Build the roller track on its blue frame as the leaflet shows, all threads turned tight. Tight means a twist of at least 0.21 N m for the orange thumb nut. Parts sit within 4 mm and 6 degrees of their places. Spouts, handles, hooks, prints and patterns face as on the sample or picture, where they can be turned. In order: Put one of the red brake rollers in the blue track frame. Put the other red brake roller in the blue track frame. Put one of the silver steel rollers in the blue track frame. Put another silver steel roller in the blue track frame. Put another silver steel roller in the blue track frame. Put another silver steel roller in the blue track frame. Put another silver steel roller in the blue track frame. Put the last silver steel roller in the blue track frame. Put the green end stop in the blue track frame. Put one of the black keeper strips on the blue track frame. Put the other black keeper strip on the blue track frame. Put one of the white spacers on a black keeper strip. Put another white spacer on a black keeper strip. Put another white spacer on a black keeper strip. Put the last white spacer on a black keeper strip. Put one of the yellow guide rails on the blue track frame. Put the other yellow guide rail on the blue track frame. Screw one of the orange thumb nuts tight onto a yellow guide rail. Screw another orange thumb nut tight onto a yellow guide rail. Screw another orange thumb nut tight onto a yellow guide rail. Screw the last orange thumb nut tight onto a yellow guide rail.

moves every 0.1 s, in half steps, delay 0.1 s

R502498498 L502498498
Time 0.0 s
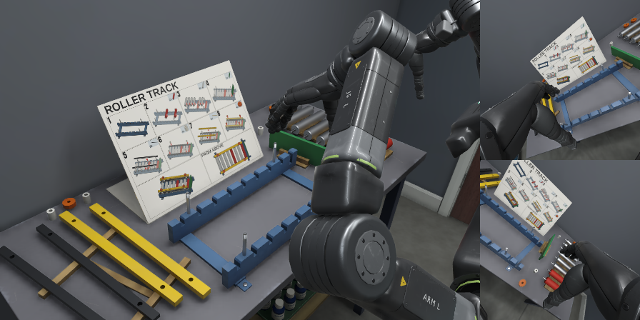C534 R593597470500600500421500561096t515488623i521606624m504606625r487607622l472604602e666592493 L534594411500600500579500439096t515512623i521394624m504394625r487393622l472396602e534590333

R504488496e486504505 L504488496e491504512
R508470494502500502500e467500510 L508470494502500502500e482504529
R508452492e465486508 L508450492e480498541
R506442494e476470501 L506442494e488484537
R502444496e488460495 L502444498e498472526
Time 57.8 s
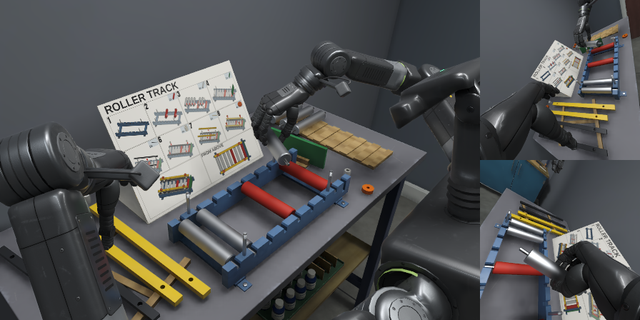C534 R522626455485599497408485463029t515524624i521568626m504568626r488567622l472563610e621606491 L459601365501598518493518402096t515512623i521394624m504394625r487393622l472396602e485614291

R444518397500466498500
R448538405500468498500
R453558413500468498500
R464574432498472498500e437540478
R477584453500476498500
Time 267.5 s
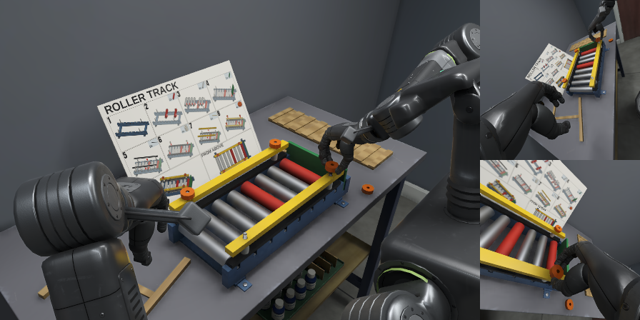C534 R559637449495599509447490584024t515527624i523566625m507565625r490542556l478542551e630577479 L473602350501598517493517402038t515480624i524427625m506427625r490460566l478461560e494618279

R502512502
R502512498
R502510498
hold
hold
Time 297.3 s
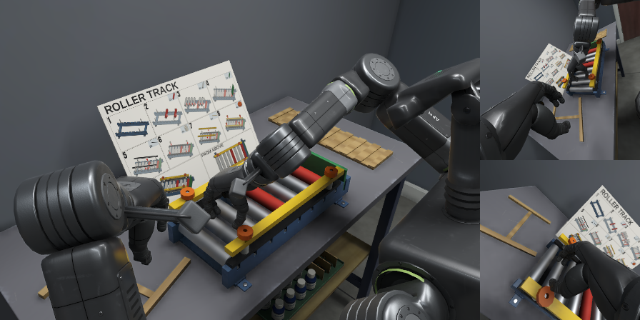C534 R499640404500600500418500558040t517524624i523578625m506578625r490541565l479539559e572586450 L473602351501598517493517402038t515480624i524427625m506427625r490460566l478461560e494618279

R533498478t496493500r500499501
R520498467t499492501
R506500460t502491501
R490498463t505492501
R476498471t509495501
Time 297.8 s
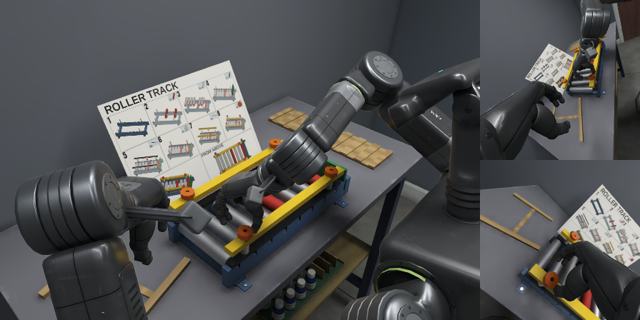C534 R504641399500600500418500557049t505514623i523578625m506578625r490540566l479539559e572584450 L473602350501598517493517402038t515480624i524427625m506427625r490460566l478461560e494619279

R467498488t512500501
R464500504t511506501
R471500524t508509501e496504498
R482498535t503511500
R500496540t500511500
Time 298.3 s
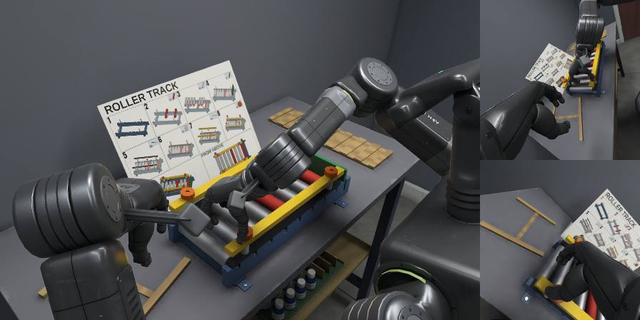C534 R497641398500600500418500557055t521508625i523578625m506578625r490540566l479539559e569586445 L473602350501598517493518402038t515480624i524427625m506427625r490460566l478461560e494619279

R516498537t496509499
R530500528t493505500
R539500514t491499500
R540500496t490494501
R535500478t491490501
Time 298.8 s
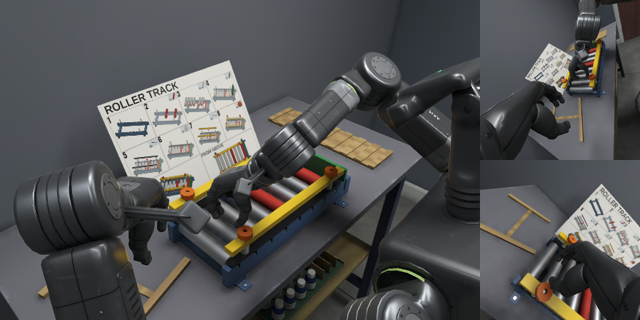C534 R501641405500600500418500558037t518526623i523578625m506578625r490540566l479539559e572585451 L473602351501598517493517402038t515480624i524427625m506427625r490460566l478461560e494618279

R520500465t495487501
R506500458t499487501
R488500463t503488501
R476498471t508493501
R467498488t510499501
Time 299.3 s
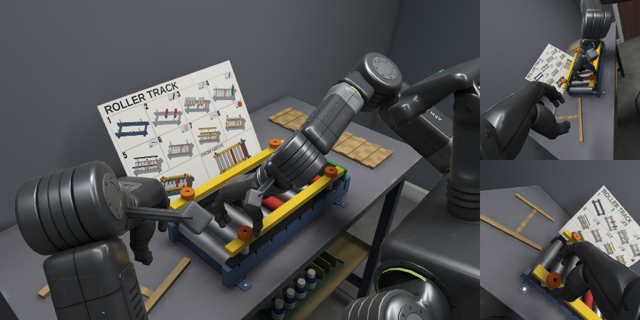C534 R503641398500600500418500557055t506508624i523578625m506578625r490540566l479539559e571585448 L473602350501598517493517402038t515480624i524427625m506427625r490460566l478461560e494619279

R466498504t511505500
R473500522t508509500e496504498
R482498535t504512500
R498496540t500512500
R514498539t495512500
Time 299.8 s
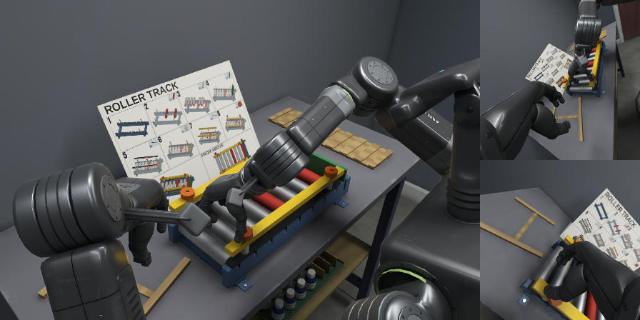C534 R496641399500600500418500557054t524510624i523578625m506578625r490540566l479539559e569586446 L473602350501598517493518402038t515480624i524427625m506427625r490460566l478461560e494618279

R530500530t493507500
R539500516t491501500
R540500496t489495500
R535500478t490491501
R522500465t494488501
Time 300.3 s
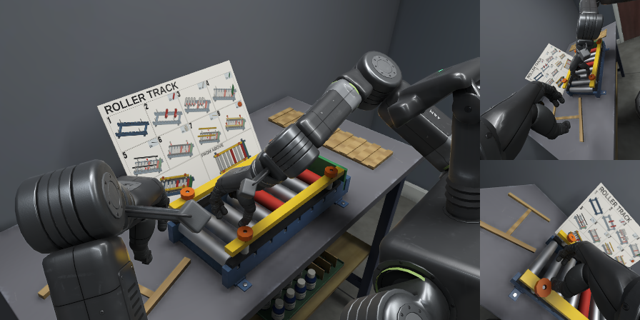C534 R502641404500600500418500558037t514526623i523578625m506578625r490540566l479539559e573585452 L473602351501598517493517402038t515480624i524427625m506427625r490460566l478461560e494618279

R510500459t499487501
R512500461t503489501
R522502467t507493501e495490480
R521500481t508497501
Rt504502500
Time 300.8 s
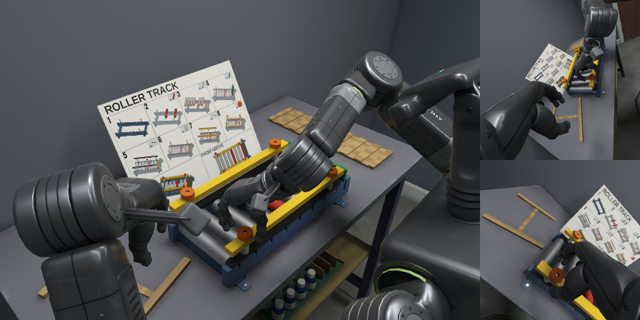C534 R506642396500600500418500557052t512511624i523578625m506578625r490540566l479539559e571584448 L473602350501598517493518402038t515480624i524427625m506427625r490460566l478461560e494618279

R506498500t502504500
Rt501505500
hold
hold
R489496509
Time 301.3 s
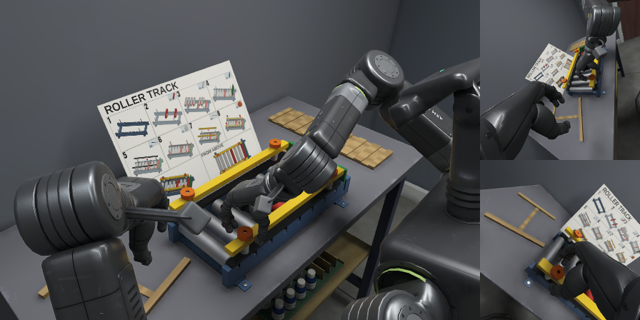C534 R507642396500600500418500557048t515515624i523578625m506578625r490540566l479539559e572583448 L473602350501598517493517402038t515480624i524427625m506427625r490460566l478461560e494618279

R477494515
R467496508
R468498496
R466498496
R465498508t502509500
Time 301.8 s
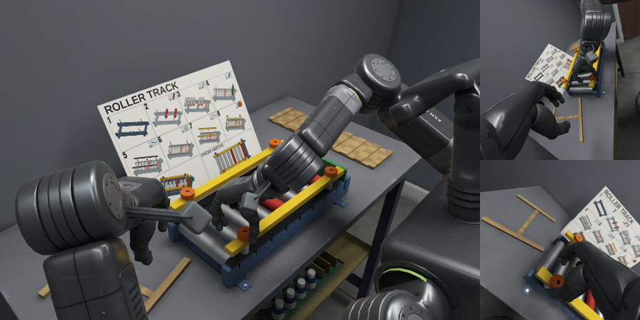C534 R500641396501600500418500557056t515507624i523578625m506578625r490540566l479539559e569585446 L473602350501598517493517402038t515480624i524427625m506427625r490460566l478461560e494618279

R471498524t501511499
R484498537t499513499
R502498542t496512499
R518498537t493508499
R533498524t492502500e519492523
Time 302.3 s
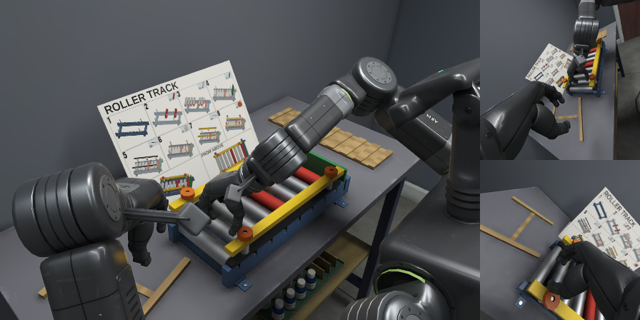C534 R496641402500600500418500557042t520522624i523578625m506578625r490540566l479539559e569587448 L473602350501598517493517402038t515480624i524427625m506427625r490460566l478461560e494618279

R540498508t494498500e517490517
R537498492t498494501e512486505
R531498478t500492501
R518498467t502491501
R504500460t504491501
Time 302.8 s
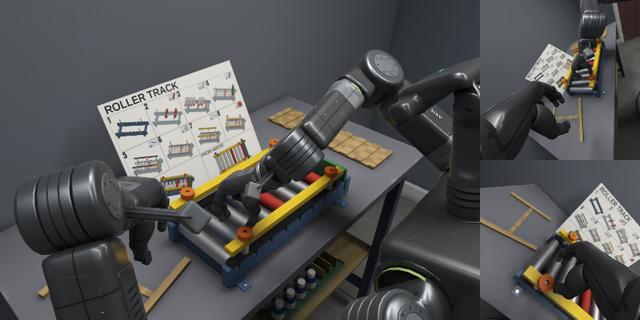C534 R504641402500600500418500557042t510521624i523578625m506578625r490540566l479539559e573584451 L473602350501598517493517402038t515480624i524427625m506427625r490460566l478461560e494618279

R488498463t507492501
R474498470t510496501
R465498488t511502501
R462498502t509506500
R466498502t505509500
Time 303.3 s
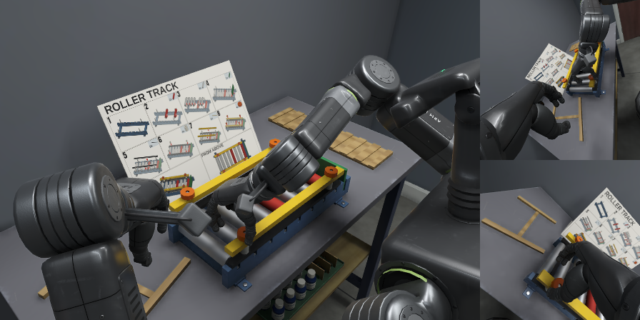C534 R499641396500600500418500557057t517506625i523578625m506578625r490540566l479539559e569585445 L473602350501598518493518402038t515480624i524427625m506427625r490460566l478461560e494618279

R477498489t501509500
R509496477t497504500
R546496475t496502500i500497500m500498500
R566496496i500499500m500500501e523478519
R567500516t498505499i500497500m500498500r500500499
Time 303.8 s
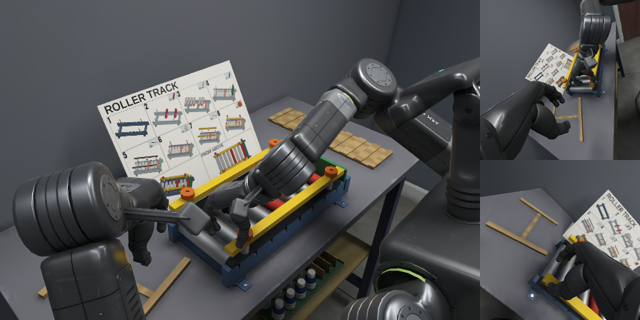C534 R500641393500600500418500557047t517516625i523577625m506577625r490540566l479539559e568586443 L473602350501598517493517402038t515480624i524427625m506427625r490460566l478461560e494618279

R545500521t499502500r500501500
Rt499503500
Rt500507499i500496499m500496499r500500499l500500499
Rt500501500i500499500m500499500r500500501l500499500
Rt500506499i500497500m500497500r500500499l500500499
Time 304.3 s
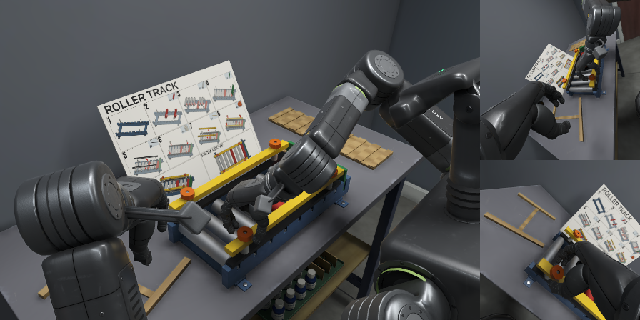C534 R507642395500600500418500557037t515522624i523573625m506574624r490540565l479539559e572583448 L473602350501598517493517402038t515480624i524427625m506427625r490460566l478461560e494618279

Rt500497501i500501501m500501501r500500501l500500501
R502498502t500494501i500504501m500503501
R489496509t500492500i500506500m500505500
R477496517t500495500m500504500
R469496508
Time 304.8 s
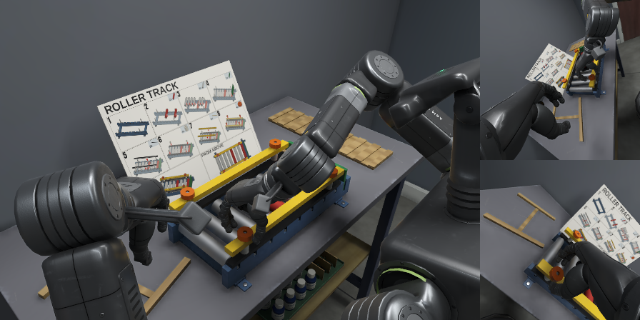C534 R506641396500600500418500557046t515516624i523577626m506577625r490540566l479539560e572583448 L473602350501598517493517402038t515480624i524427625m506427625r490460566l478461560e494618279

R468498496
R466498496t501506500
R463498508t502509500
R471500522t501512500
R480500533t498513499
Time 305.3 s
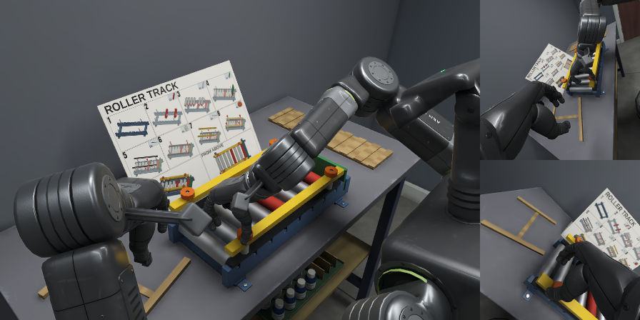C534 R498641397500600500418500557056t518508625i523578625m506578625r490540566l479539560e569586445 L473602350501598518493518402038t515480624i524427625m506427625r490460566l478461560e494618279

R480498531t496512499
R479496517t494508499
R500498474t496501500e490496473
R534498440t499500500i500497500m500497500e492484463
R571498454t501500500i500499500m500499500e512476495
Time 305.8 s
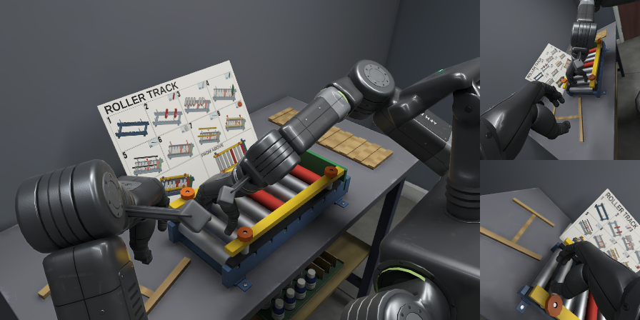C534 R494642398500600500418500557043t514521624i523578625m506578625r490540566l479539560e568587445 L473602351501599517493517402038t515480624i524427625m506427625r490460566l478461560e494618279

R587498493t501505500i500497500m500497500r500500498l500500499e528478528
R565498518t501498500i501500500m500499500r499500500l501500500
R533498514t498503500i500497500m500497500r500500499l500500499
Rt499496500i500498500m500499500r500500501l500500501
Rt499498500m500499500
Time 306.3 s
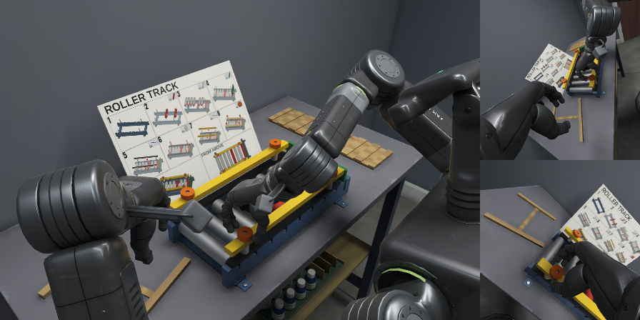C534 R507641396500600500418500557037t515522624i524575625m506574625r490540565l478539559e572583448 L473602351501598517493517402038t515480624i524427625m506427625r490460566l478461560e494619279

hold
hold
R504498502500458500500t500502500i500498500m500497500
R502498500500416500500t501504500m500498500r500500499l501500499
R502498502500390500500t500501500r500500499e529552590
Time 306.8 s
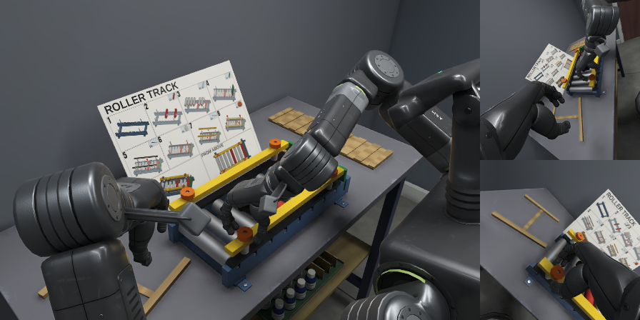C534 R507642395500600500410500544038t515521624i524573625m506573625r490540566l478539560e572584449 L473602350501598518493518402038t515480624i524427625m506427625r490460566l478461560e494619279

R504498502500388502500t500505500i500497500m500497500
R504496500498388502500t501511498i499494499m500494498r500500497l500500498
R502498498498392502500t500499500i500501500m500501500r500500501l500500501
R500498500500392502500i500502500m500502500l500500501
R500498502500394502500t499494501m500503501r500500502
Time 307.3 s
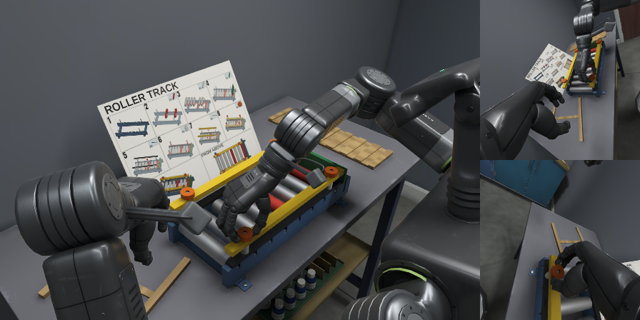C534 R507641395500600500411500455030t516525624i523570625m506570625r490540565l479539559e578599468 L473602350501598517493517402038t515480624i524427625m506427625r490460566l478461560e494618279

R502498502500392500500t499497500
R502498500500390500500t500499500e456558467
R504498498500388500500t500501500e455518451
R504498500500386502500t500502500i500499500m500499500e456474437
R504498500500386502500t500505500i500496500m500495500e455446419
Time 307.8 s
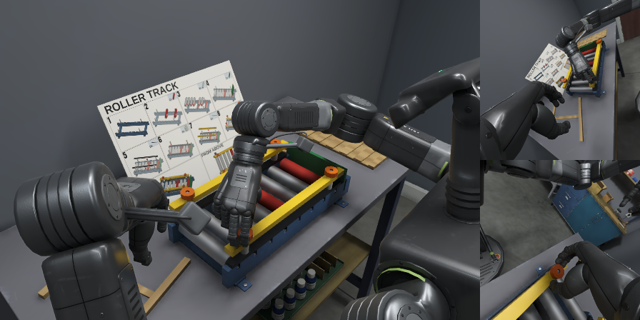C534 R507642395501600500479500402035t515521624i523572625m506572625r490540566l479539560e570614465 L473602350501598517493517402038t515480624i524427625m506427625r490460566l478461560e494619279

R502496500500388502500e452452403
R502496498498422502500t500504500i500496500m500495500
R502496500t500503500i500496500m500499500
R504496502500496500500t500499500i500496500m500501500
R504498502502506500500t500504499i500498499m500497499
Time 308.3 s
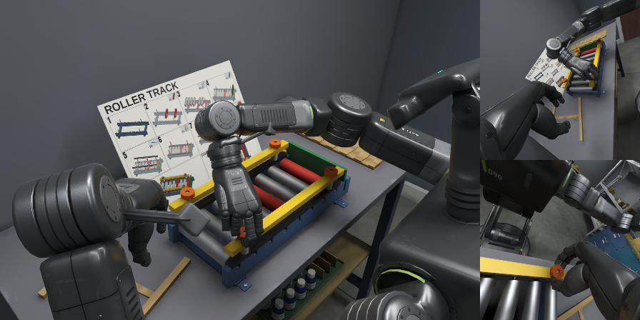C534 R507641395500600499541499409027t515526624i524567625m506567625r490540566l479539560e562607449 L473602350501598517493517402038t515480624i524427625m506427625r490460566l478461560e494619279

R504500502502534500500t501512497i499494498m500492497r500500497l500500498e516490527
R502500502502568500500t502520494i499491497m500489496
R504498502500594500500t502520494i499491498r500500497l501500497e558470576
R504498502498602502500i499490498r500500497l501501497
R502496500498604502500t504519495m499490497r500500497
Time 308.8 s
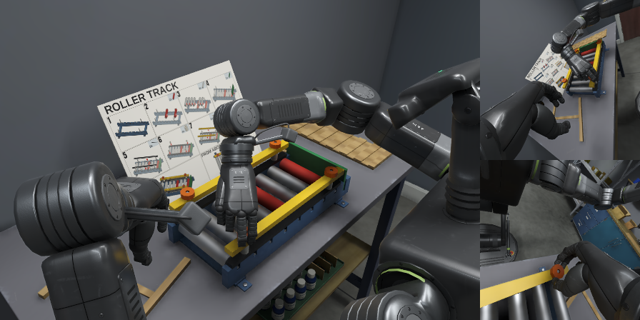C534 R507642395500600501497501400023t513528623i524566625m507566625r490540563l479539557e568604458 L473602350501598517493517402038t515480624i524427625m506427625r490460566l478461560e494619279

R502498500500602502500i498490497r500500497l500500498
R502498500500604500500t506519494m499489496r500500497l500500498
R502498500500600502500e554384471
R502498500498572502500t508519494r500501497l500501498
R502496502498536502500
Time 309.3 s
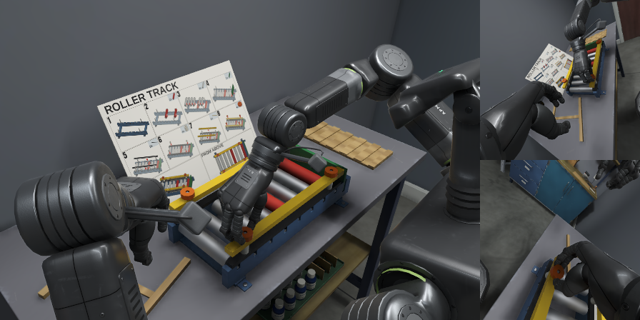C534 R507642395500600501424501435022t510528623i524565625m506566625r490540559l479540554e582585463 L473602350501598517493517402038t515480624i524427625m506427625r490460566l478461560e494619279

Rt512520494i498492498l500501498
hold
Rt513520494r499501499l500501499
R502498500500510500500t512526491i497488496m499486494
R502498500500534500500t512528489i497486495r499502499
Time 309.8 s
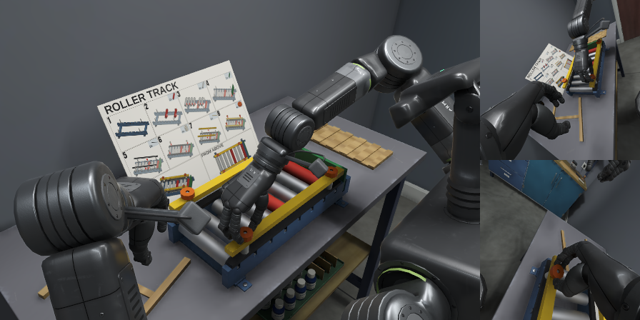C534 R507642396500600500418500442022t511528623i524565625m506565625r490542556l478542551e585579461 L473602350501598517493517402038t515480624i524427625m506427625r490460566l478461560e494618279

R502498500500558500500t513529489m499485494
R502498500502570500500e519424421
R502498500500572498500e508448432
R502498500500572498500e493474448
R502498502500564500500t517530489e488488461
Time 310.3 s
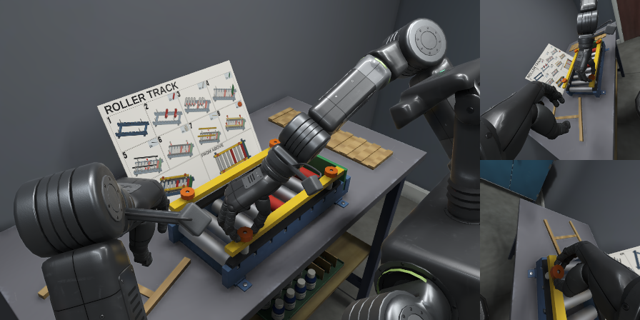C534 R507642395500600500401500483022t508528623i524564625m506566625r490543556l478542551e588567449 L473602350501598517493518402038t515480624i524427625m506427625r490460566l478461560e494619279

R502498502500540502500
Rt520530488i497488496m499483493
R502498506500506500500
hold
Rt510526491i498491497m498485494
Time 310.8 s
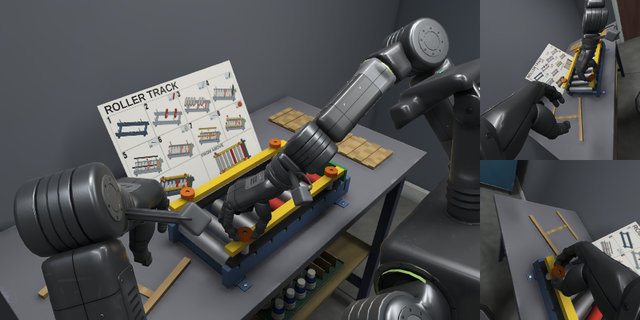C534 R507642395499600500400499505022t515528624i524563624m507567625r490543556l478542551e587565444 L473602350501598517493517402038t515480624i524427625m506427625r490460566l478461560e494619279

R502496506t504511497i499496499m499493498e494506504
R502494506t499500500i500501500m501500500e491510510
R502490506t500499500m501501500e491512512
R502484506t501501500i500499500m500499500e495512512
R509470513t500501500i499499500m499500500
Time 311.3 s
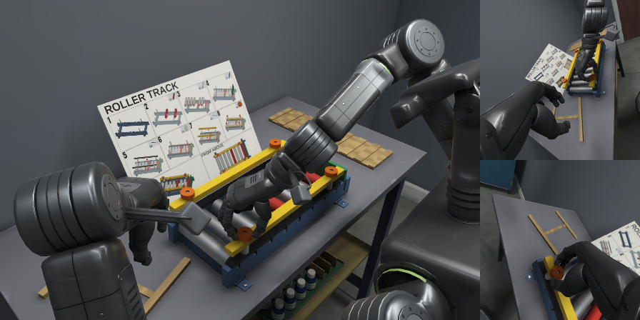C534 R507641395500600500400500506027t515525624i525566625m507568626r490543556l478542551e587566446 L473602350501598517493517402038t515480624i524427625m506427625r490460566l478461560e494618279

R519454521500500502500t500499499i499501499m500502499
R538442542500496504500t500492499i499507499m500508499r500499502l500499501e543504557
R552444561500494506500t500487500i500515501m500513500r500498506l501498505e559512580
R563452580500492506500t500485500i500517501m499514500r500499505l500499503e579516587
R567456584500492508500r500499503l501499505e592514578
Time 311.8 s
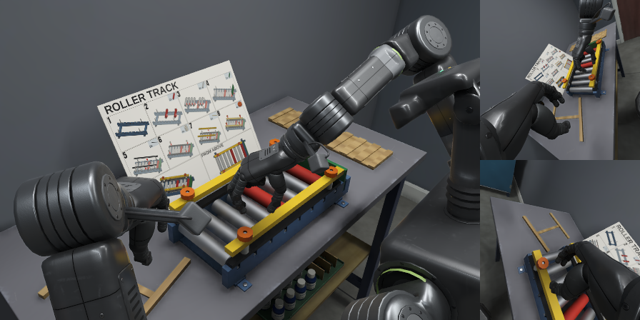C534 R516629407496600500400496504050t515515624i524579626m507580625r490541561l478540555e599568461 L473602350501598517493517402038t515480624i524427625m506427625r490460566l478461560e494618279

R567460582500490508500t500495500i500505500r500500502l501499504e598520572
R569458584500490508500e602526568
R569462584500490508500r500500502l500500502e603536562
R569462586500492508500r500500502e603542556
R569466586500492508500r500500502l500500501e603550550
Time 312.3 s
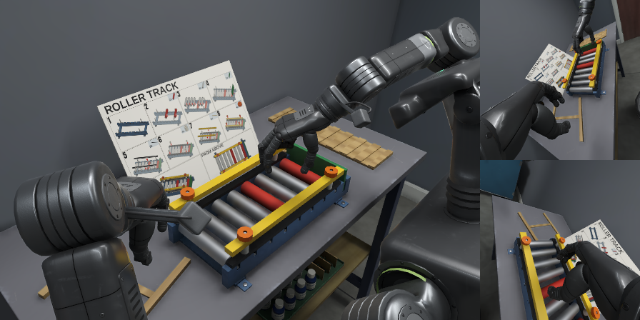C534 R530621425489599499401489496060t515509624i524584626m506585625r490541563l478539559e619573474 L473602350501598518493518402038t515480624i524427625m506427625r490460566l478461560e494619279

R567464586500492508500r500500502e600552540
R563466580500492506500e590552531
R558470572502494506500e577546521
R545476555502496504500
R530484536
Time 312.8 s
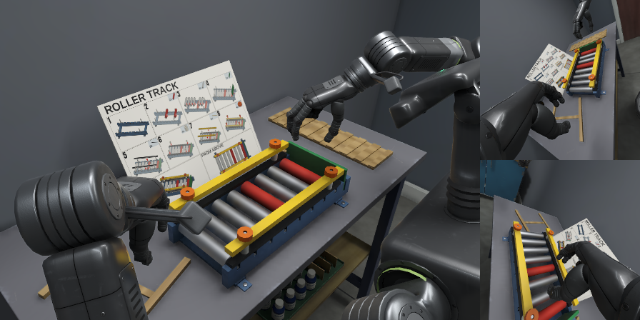C534 R544613444483599498402483491060t515509624i524584626m506585625r490541566l478539560e643586484 L473602350501598517493517402038t515480624i524427625m506427625r490460566l478461560e494619279

R517492519500498500500
R508496506
hold
hold
hold
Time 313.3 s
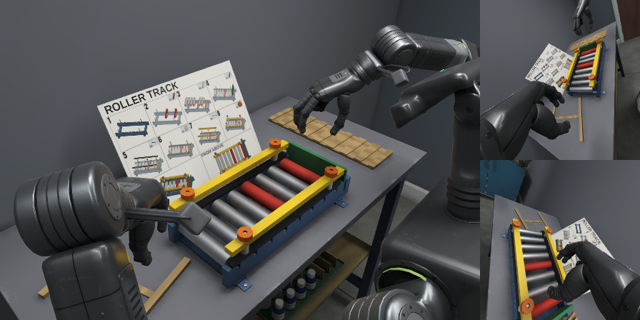C534 R547612447483599498402483489060t515509624i524584626m506585625r490541566l478539560e647589485 L473602350501598517493517402038t515480624i524427625m506427625r490460566l478461560e494619279

hold
hold
hold
hold
hold
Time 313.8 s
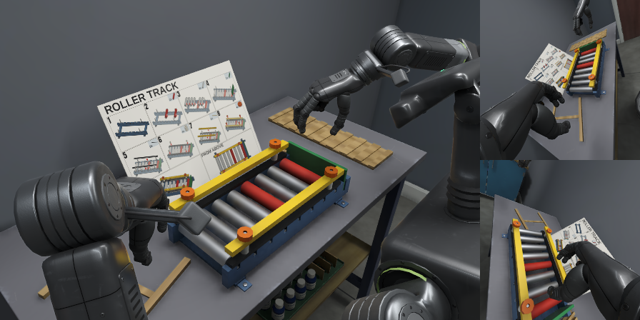C534 R547612447483599498402483489060t515509624i524584626m506585625r490541566l478539560e647589485 L473602350501598517493517402038t515480624i524427625m506427625r490460566l478461560e494619279

done
